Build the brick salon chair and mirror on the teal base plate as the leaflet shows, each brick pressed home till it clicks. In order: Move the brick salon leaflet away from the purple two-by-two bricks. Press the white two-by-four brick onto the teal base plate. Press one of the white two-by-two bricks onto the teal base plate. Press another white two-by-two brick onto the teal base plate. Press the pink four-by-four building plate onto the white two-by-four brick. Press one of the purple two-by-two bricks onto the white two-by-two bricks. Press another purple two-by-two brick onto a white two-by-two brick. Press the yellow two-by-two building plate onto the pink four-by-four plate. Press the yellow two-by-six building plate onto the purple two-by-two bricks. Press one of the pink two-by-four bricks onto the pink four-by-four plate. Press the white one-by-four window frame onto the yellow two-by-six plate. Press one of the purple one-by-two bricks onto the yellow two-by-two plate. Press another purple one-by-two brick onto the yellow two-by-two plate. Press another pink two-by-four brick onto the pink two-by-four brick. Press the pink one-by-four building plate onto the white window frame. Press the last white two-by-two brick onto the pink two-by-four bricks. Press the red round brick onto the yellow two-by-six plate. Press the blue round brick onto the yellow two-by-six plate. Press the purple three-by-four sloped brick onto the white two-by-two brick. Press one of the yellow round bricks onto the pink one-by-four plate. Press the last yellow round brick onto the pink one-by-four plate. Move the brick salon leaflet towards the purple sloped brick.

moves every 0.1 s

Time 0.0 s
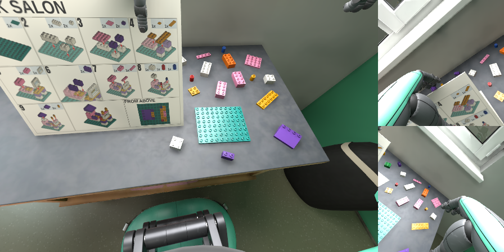C562 R574529308501600500483500599096t515488623i521606624m504606625r487607622l472604602e623501215 L482538331500600500517500402096t515512623i521394624m504394625r487393622l472396602e411513273 E490543

hold
E510500
E535502
E566503
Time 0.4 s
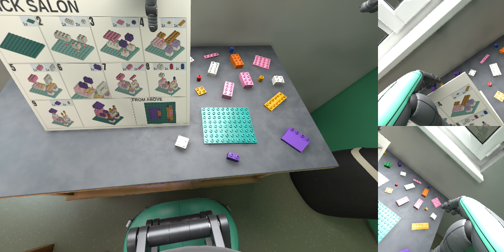C562 R580529303501600500490500600096t515488623i521606624m504606625r487607622l472604602e621501206 L489538332500600500510500401096t515512623i521394624m504394625r487393622l472396602e414513279 E494543

E588504
E590504
E569503
hold
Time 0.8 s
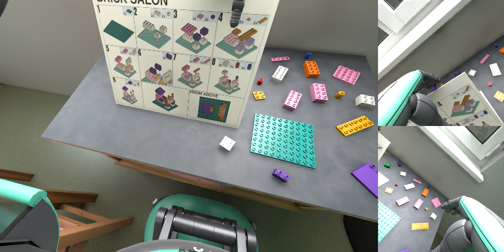C562 R599529274500600499523500597096t515488623i521606624m504606625r487607622l472604602e607501169 L523538331500600500477500403096t515512623i521394624m504394625r487393622l472396602e435513305 E514544

hold
hold
hold
hold
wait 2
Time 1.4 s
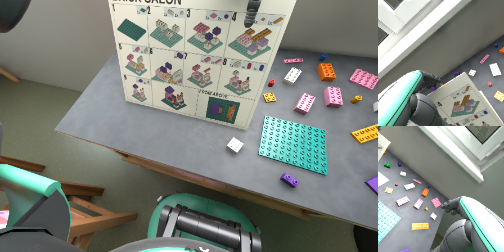C562 R601529270500600499526500596096t515488623i521606624m504606625r487607622l472604602e605501165 L526538330500600500474500403096t515512623i521394624m504394625r487393622l472396602e437513307 E516544

L500495500
L499490501
L497486502
L495485503
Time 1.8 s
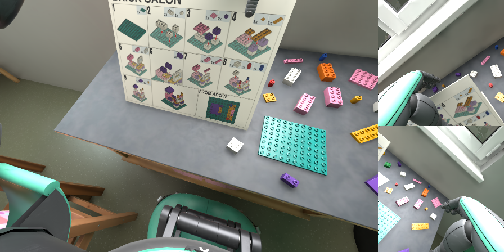C562 R601529270500600499526500596096t515488623i521606624m504606625r487607622l472604602e605501165 L526533331500600500474500403096t515512623i521394624m504394625r487393622l472396602e437512307 E516544

L493485504
L492487505
L494493503
L498498501
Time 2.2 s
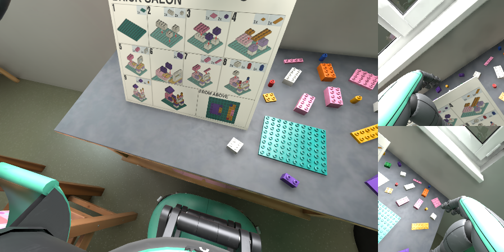C562 R601529270500600499526501596096t515488623i521606624m504606625r487607622l472604602e605501165 L523529332500600500474500403096t515512623i521394624m504394625r487393622l472396602e436511306 E516544

hold
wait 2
Lr500502500
Li501500500m501500500r500520501l501508504
Li502500500r501552487l503537506
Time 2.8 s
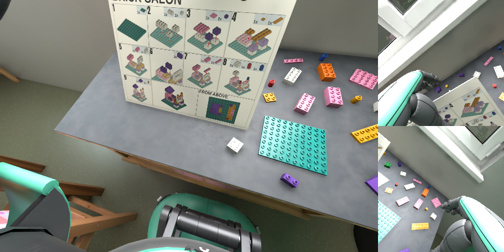C562 R601529270500600499526501596096t515488623i521606624m504606625r487607622l472604602e605501165 L523529332500600500474500403096t515512623i522394624m504394625r488407623l472401605e436511306 E516544

Li502500500m502500500r502562457l507561486
Lr502541447l506553460
Ll505526456
Lr501501487l501504474
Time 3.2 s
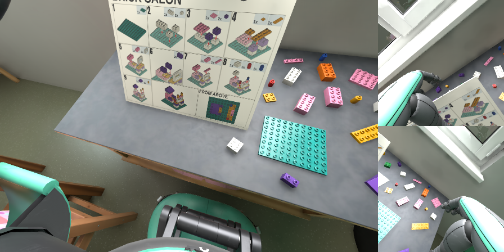C562 R601529270500600499526501596096t515488623i521606624m504606625r487607622l472604602e605501165 L523529332500600500474500403096t515512623i523394624m506394625r490460570l479462567e436511306 E516544

Lr500500498l500500492
Lr500500498 E498499
Lr500500498l500500498 E482489
Lr500500498 E455473
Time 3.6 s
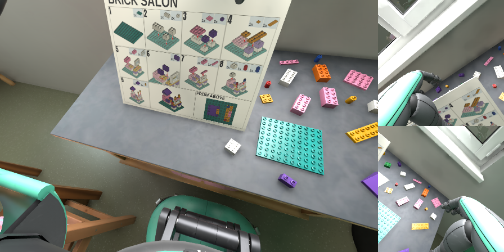C562 R600529272500600499525501597096t515488623i521606624m504606625r487607622l472604602e606502167 L522529332500600500476500403096t515512623i523394624m506394625r490460568l479462563e435511305 E515543

Lr500500498l501500498 E431458
Ll500500498 E425455
Ll500500498 E442465
hold
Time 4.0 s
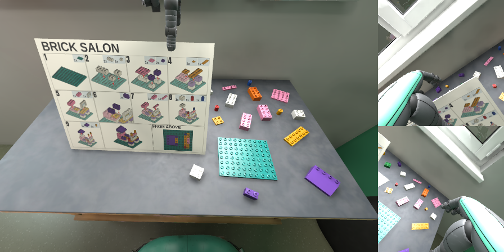C552 R584532296501600500496500600096t515488623i521606624m504606625r487607622l472604602e620504197 L492532332500600500504500400096t515512623i523394624m506394625r490460566l479461560e416514281 E498533

hold
hold
hold
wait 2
L497499500499501500500t500499500i501503501m500501500
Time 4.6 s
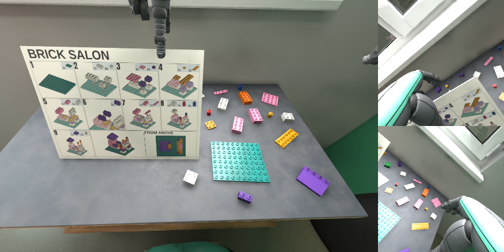C551 R582532298501600500493501600096t515488623i521606624m504606625r487607622l472604602e621505200 L489532331500600500507500400096t515512623i523394624m506394625r490460566l479461560e415514278 E496532

L493498501t500494501i501510501m500507500
L490498502498502499500t500488501i500515501m500512500
L489498502497503499500t500486501i500512500m500512500
L487498503497503499500t500489500i500511500m500512500
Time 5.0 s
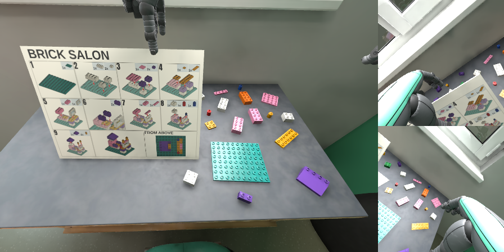C551 R582532298501600500493501600096t515488623i521606624m504606625r487607622l472604602e621505200 L485532332501600497504497400079t515501624i524409626m506405625r490460566l479461560e412515277 E496532

L484497503497504499500t500490500i500511500m500512500
L482497504496504499500t500489500i500511500m500512500
L481497504495504500500t500487500i500506500m500512500
L481497504495505500500i500505500m500505500e491500494
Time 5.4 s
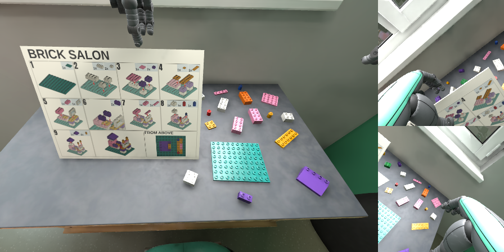C551 R582532298501600500493500600096t515488623i521606624m504606625r487607622l472604602e621505200 L478531333502600491498491400052t515487624i524421626m506420625r490460566l479461560e408516276 E496532

L480497504495505499500t500497500m500505500
L479497504495505499500t500502500i500501500m500501500
L479498504495505500500t500495499i500504499m500505499r500500499l500499499
L480499505495505500500t500499500i500501500m500501500r500500501
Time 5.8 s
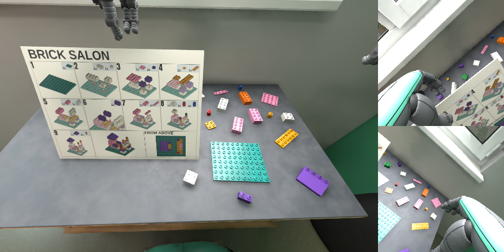C551 R582532298501600500493500600096t515488623i521606624m504606625r487607622l472604602e621505200 L469530335502599483490483402045t515484624i524424625m506424625r490460566l478461560e405517273 E496532

L481499504495505500500t500495500i500503500m500502500r500500499
L482500504496504500500t500501500i500499500m500499500r500500501l501500500
R500499499 L484501503496503500500
L487504502497503500500t500501500
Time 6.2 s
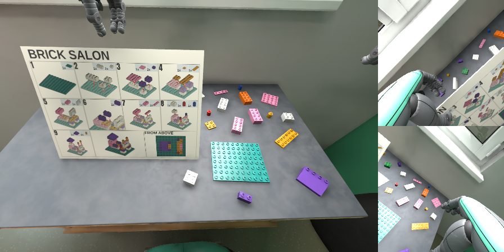C551 R582532298501600500493500600096t515488623i521606624m504606625r487607622l472604602e621505200 L461530337501597476484477404041t515481624i524425625m506425625r490460566l479461559e403518272 E496532

L490506502498503500500
L494507501
L498507500
L500505500500500500500
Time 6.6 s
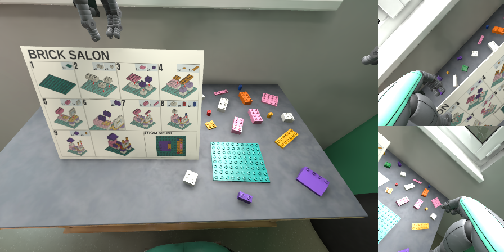C551 R582532298501600500493501600096t515488623i521606624m504606625r487607622l472604602e621505200 L458533337500597475481475405042t515482624i524425625m506425625r490460566l479461559e402520272 E496532

hold
hold
hold
L500507499
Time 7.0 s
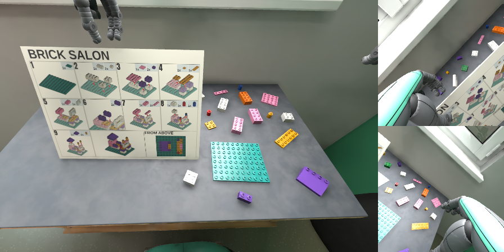C551 R582532298501600500493500600096t515488623i521606624m504606625r487607622l472604602e621505200 L458534337500597474481475405042t515482624i524425625m506425625r490460566l479461559e402521272 E496532

L500515498
L500520497e492507495
L500522497499500499500
L500520497499501499500
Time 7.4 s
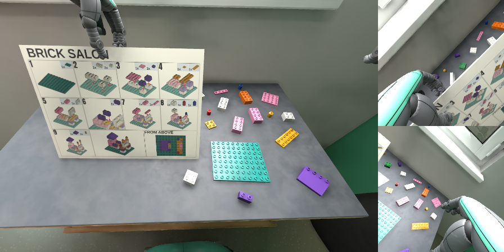C551 R582531298501600499493501600096t515488623i521606624m504606625r487607622l472604602e621504200 L458542336501596474481474405042t515482624i524425625m506425625r490460566l479461559e399523270 E496532

L500516498
L500509498
hold
hold
Lt500497500i500502500m500502500
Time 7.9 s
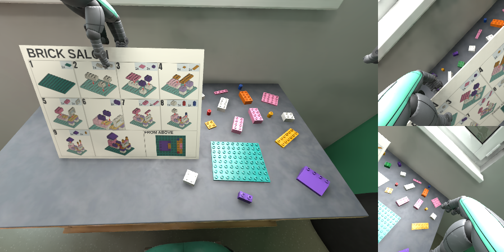C551 R582531298501600500493500600096t515488623i521606624m504606625r487607622l472604602e620505200 L458546335501596474480474405042t515481624i524425625m506425625r490460566l479461559e398526269 E496532

Lt500495500i500504500m500504500
Li500504500
Lt500496500i500504500m500504500
Lt500497500i500504500m500504500
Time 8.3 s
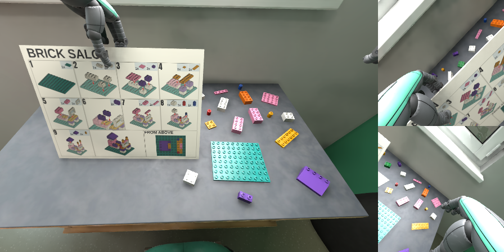C551 R582531298501600500493501600096t515488623i521606624m504606625r487607622l472604602e620505200 L458546335501596474480474405032t515476624i524430625m506429625r490460566l479461559e398526269 E496532

Lt500497500i500504500m500504500
Lt500496500i500504500m500504500
Li500504500m500504500
Lt500496500i500504500m500504500
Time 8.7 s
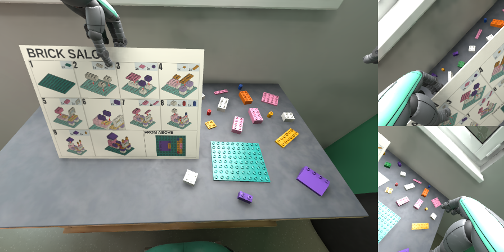C551 R582531298501600500493501600096t515488623i521606624m504606625r487607622l472604602e620505200 L458546335501596474480474405023t515472624i524435625m506435625r490460566l479461559e398526269 E496532

Lt500496500i500504500m500504500
Lt499496500i500504500m500504500
Lt499496500i500504500m500504500
Lt500496500i500504500m500504500
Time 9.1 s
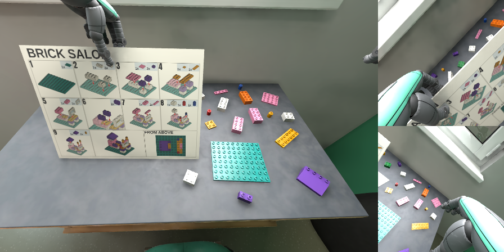C551 R582531298501600500493501600096t515488623i521606624m504606625r487607622l472604602e620505200 L458546335501596474480474405013t515468624i524440625m506440625r490460566l479461559e398526269 E496532

Lt500496500i500504500m500504500
Lt500496500i500505500m500504500
Lt500496500i500501500m500504500
Lt500496500i500499500m500504500
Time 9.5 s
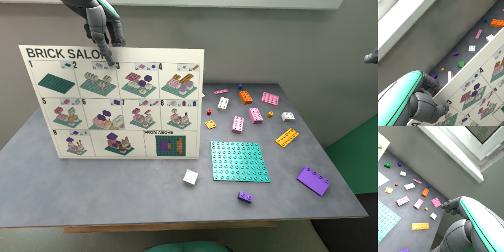C551 R582531298501600500493501600096t515488623i521606624m504606625r487607622l472604602e620504200 L458546335501596474480474405004t515463624i524442626m506444625r490460566l479461559e398526269 E496532

Lt500496500m500504500
Lt500496500m500505500
Li500501500m501500500
Lt500495498i499504499m500502498r500500499
Lt501490496i499506498m500505497r500500497l500500498
Lt501487494i499507497m499507496
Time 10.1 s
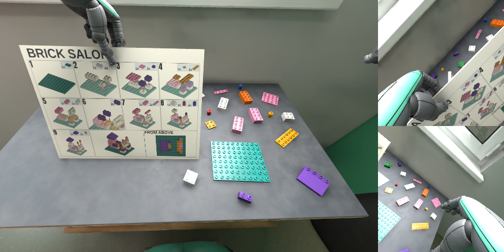C551 R582531298501600500493501600096t515488623i521606624m504606625r487607622l472604602e620505200 L458546335501596474480474405001t515459624i524442626m506446625r490460566l479461559e398526269 E496532

Lt501488495m499507496r500500497l501500497
Li499507498m499508497r500500497
Lr500500497l501500498
Lm500507497r500500497l500500498
L500499499r500500497l500500498
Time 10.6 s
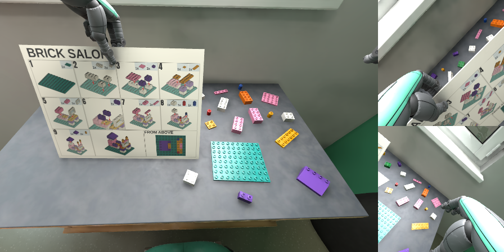C551 R582531298501600500493501600096t515488623i521606624m504606625r487607622l472604602e620505200 L458546335501596474480474405000t515459624i524443625m506447625r490460561l479460555e398526269 E496532

L500495492
L500491483r500499497l500499498
L499488477501500500500
L500487474
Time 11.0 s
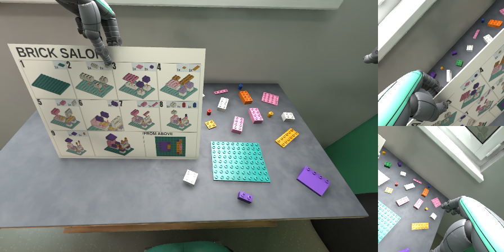C551 R582531298501600499493501600096t515488623i521606624m504606625r487607622l472604602e620504200 L458543329501597474480475405000t516459624i524444625m507447625r490460558l479460553e395525267 E496532

L500486475r500499499l500499499
L500483478
L500476487
L500472497t501487495i499505498r499499499l500499499e505486502
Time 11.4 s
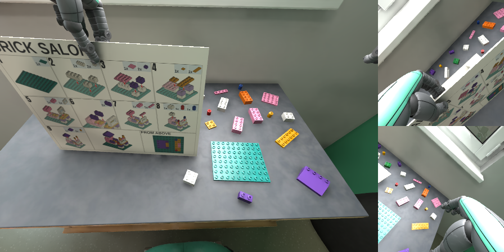C551 R582531298501600499493501600096t515488623i521606624m504606625r487607622l472604602e621505200 L458536320501597475480475405000t516459624i524444625m507447625r490459557l478459552e393523264 E496532

L500474503
L500479504
L500488502
hold
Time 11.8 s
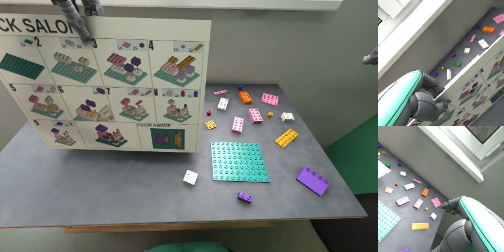C551 R582532298501600500493501600096t515488623i521606624m504606625r487607622l472604602e620505200 L458528322501597474480475405000t516459624i524444625m507447625r490458556l478458551e396519266 E496532

hold
hold
Le497491494
Le495481489
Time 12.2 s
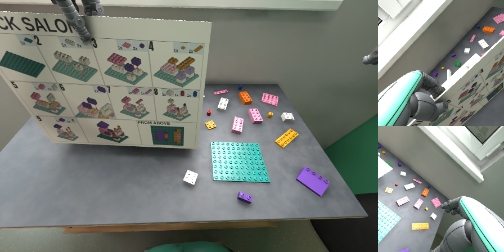C551 R582532298501600500493501600096t515488623i521606624m504606625r487607622l472604602e621505200 L458528322501597474480475405000t516459624i524444625m507447625r490458556l478458551e395517265 E496532

Re499498500 Le496478486
Le498479488
Le498479486
Le499479486
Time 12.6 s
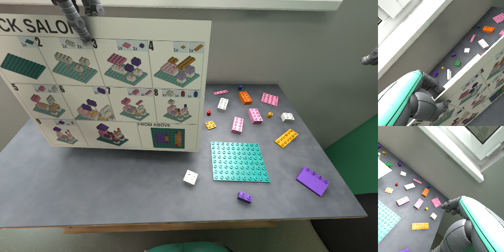C551 R582532298501600499493501600096t515488623i521606624m504606625r487607622l472604602e620504200 L458528322500597474480475405000t516459624i524444625m507447625r490458556l478458551e394508259 E496532

Le500481487
Le502480487
Le502484490
hold
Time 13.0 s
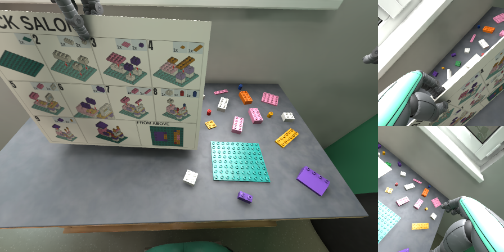C551 R582532298501600500493501600096t515488623i521606624m504606625r487607622l472604602e620504200 L458527322501597474480475405000t516459624i524444625m507447625r490458556l478458551e395500254 E496532

hold
hold
hold
L499499500
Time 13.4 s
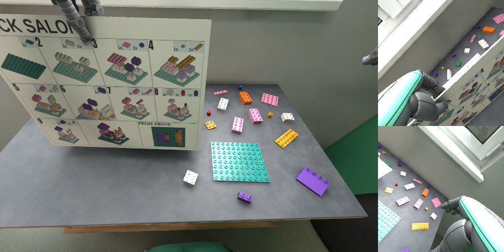C551 R582532298501600499493501600096t515488623i521606624m504606625r487607622l472604602e620504200 L458528322501597475480475405000t516459624i524444625m507447625r490458556l478458551e395500254 E496532

L497499499500498500500
L493499498500495500500
L486498497500492500500
L480498497500489500500
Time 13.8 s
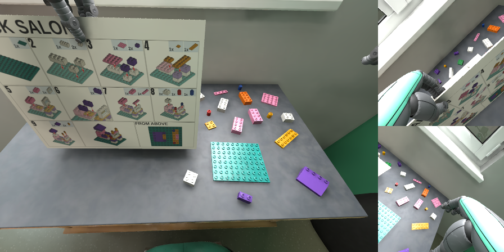C551 R582532298501600499493501600096t515488623i521606624m504606625r487607622l472604602e620504200 L455528321502597475487475404000t516459624i524444625m507447625r490458556l478458551e393501252 E496532

L474499496500485501500e489509491
L469499495500482501500e488510489
L467499495500481500500e488508486
L466498495500481500500e489506485
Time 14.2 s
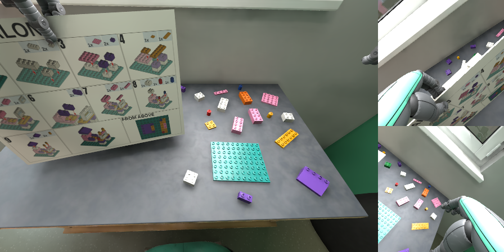C551 R582532298500600499493501600096t515488623i521606624m504606625r487607622l472604602e620504200 L444528320508597476508475403000t516459624i524444625m507447625r490458556l478458551e388504247 E496532

L467498495500482501500e491505486
L467499494500482501500e492505487
L467499494500481501500e492506488
R500499500 L467498495500481500500e493505489
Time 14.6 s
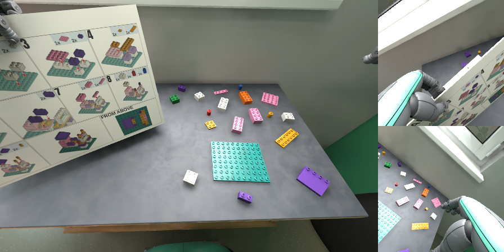C551 R582532298501600500493500600096t515488623i521606624m504606625r487607622l472604602e620504200 L428528317515597480538476411000t516459624i524444625m507447625r490458556l478458551e384507241 E496532

L467499495499481500500
L467499495499481501500
L467499495500481501500
L467499494500481501500
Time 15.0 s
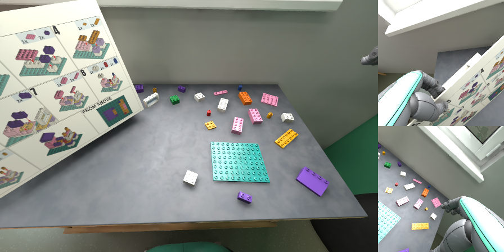C551 R582532298501600499493501600096t515488623i521606624m504606625r487607622l472604602e620504200 L414528316520597484562475425000t516459624i524444625m507447625r490458556l478458551e381510237 E496532

L467498494500481501500
L467498494500481501500
L467499494500482500500
L467499494500482500500
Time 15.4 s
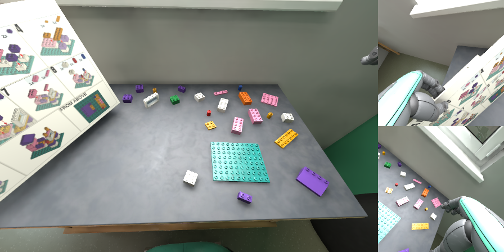C551 R582532298501600500493501600096t515488623i521606624m504606625r487607622l472604602e620504200 L399528313523597490580475446000t516459624i524444625m507447625r490458556l478458551e379513234 E496532

L467499495500481501500
L468499495499481501500i499504499m499507496r500499500
L470500494499481501500
L472501495500482501500e499501495
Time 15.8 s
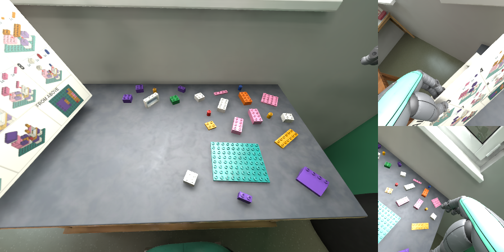C551 R582532298501600500493501600096t515488623i521606624m504606625r487607622l472604602e620504200 L385528311525597497592475471000t516459624i524444625m507447625r490457556l478458551e378515232 E496532

L479506496500487500500e499501495
L488511497500492500500e498504495
L497517498
L502519499
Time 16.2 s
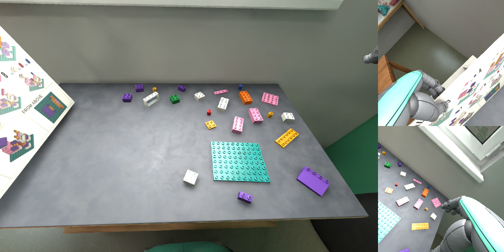C551 R582532298501600500493500600096t515488623i521606624m504606625r487607622l472604602e620504200 L379533310525597500596475484000t516459624i524444625m507448625r490457556l478458551e377516230 E496532

L497519499500500500500
L489516500
L481513499
L477510499
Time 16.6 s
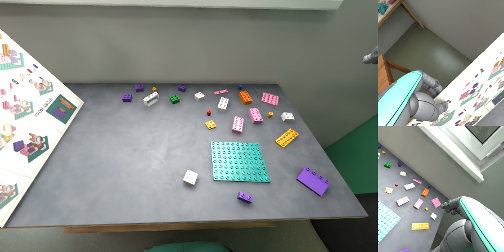C551 R582532298501600499493501600096t515488623i521606624m504606625r487607622l472604602e620504200 L375541310525597500596475484000t516459624i524444625m507447625r490457556l478458551e376521228 E496532

L477509499
L479509499
L482510499500500500500t500488495
L484510499
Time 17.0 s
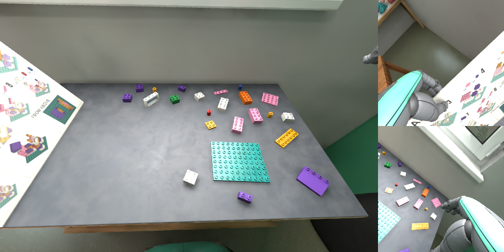C551 R582532298501600500493500600096t515488623i521606624m504606625r487607622l472604602e620504200 L365545310525597500596475484000t516459623i524444625m507447625r490457556l478458551e375523226 E496532

L491506499
L497501500
hold
hold
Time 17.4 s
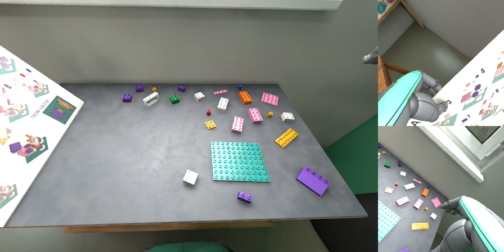C551 R582532298501600500493500600096t515488623i521606624m504606625r487607622l472604602e620504200 L363546310525597500596475484000t516459623i524444625m507447625r490457556l478458551e375524226 E496532

L500501500t500491497i499503498m499506497
Lt500497499i500501499m500502499
Lt500501500i500499500m500499500
Lt500501500i500499501m500498500
Lt500501500i500498501m500498500
Lt500502500i500497500m500497500
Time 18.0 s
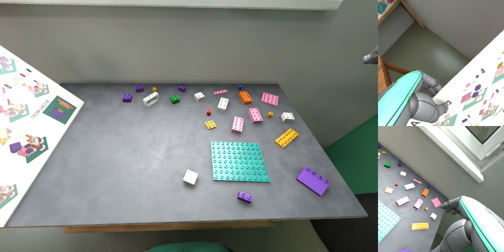C551 R582532298501600500493501600096t515488623i521606624m504606625r487607622l472604602e620504200 L363546310525597500596475484003t515462624i524442626m506445625r490457556l478458551e375524226 E496532

Lt500506500i500494500m500493500r500501501l500501501
Lt500514500i500490500m500488500r500501504l500500503
Li500491500m500489500l500501504
Lr500501507l501502506
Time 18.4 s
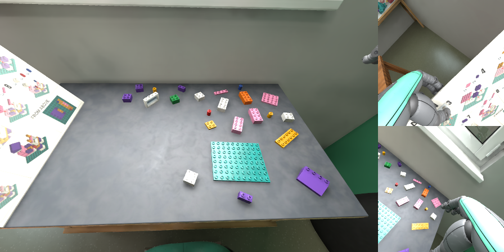C551 R582532298501600500493501600096t515488623i521606624m504606625r487607622l472604602e620504200 L363547310525597500596475484025t515473624i524433626m507434625r490458559l478458554e375524225 E496532

hold
Lr500501505l500501502
L500498500t500502501i500498500m500497501r500500502l500500502
L500492500t500506501i500494500m500493501
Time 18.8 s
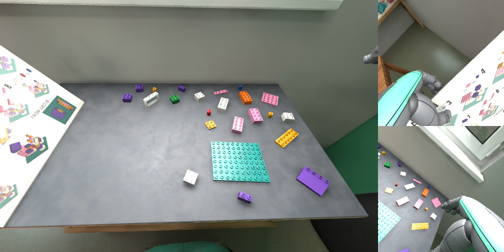C551 R582532298501600500493501600096t515488623i521606624m504606625r487607622l472604602e620504200 L363546310525597500596475484032t515477624i524430625m507430625r490459565l478460558e375524226 E496532

L500484500m500494500r500500501
L500479500l501501501
L500477499
L500479500
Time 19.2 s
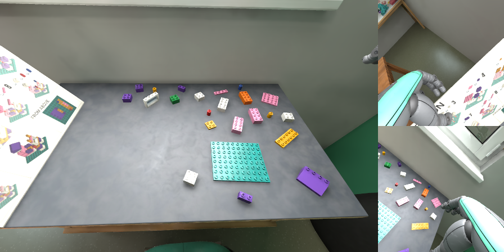C551 R582532298501600500493500600096t515488623i521606624m504606625r487607622l472604602e620504200 L363538310525597500596475484042t515482625i524425625m507425625r490460566l479461560e376521228 E496532

L500484500
L500491500
hold
hold
hold
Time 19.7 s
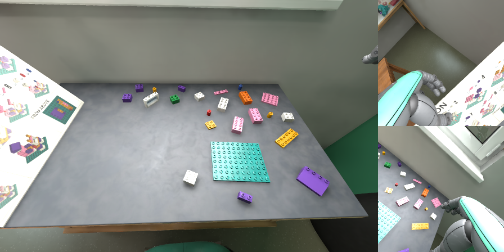C551 R582532298501600500493501600096t515488623i521606624m504606625r487607622l472604602e620504200 L363534310525597500596475484042t515482625i524425625m507425625r490460566l479461560e377519229 E496532

L500493500
L500485500
L501482500
L501483499
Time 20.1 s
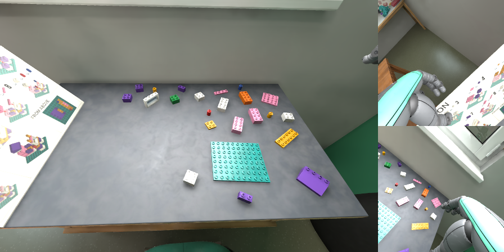C551 R582532298501600500493500600096t515488623i521606624m504606625r487607622l472604602e620504200 L363529310525597500596475484042t515482625i524425625m507425625r490460566l479461560e377517231 E496532

L500489499
hold
hold
hold
L500500500t500501500i500498500
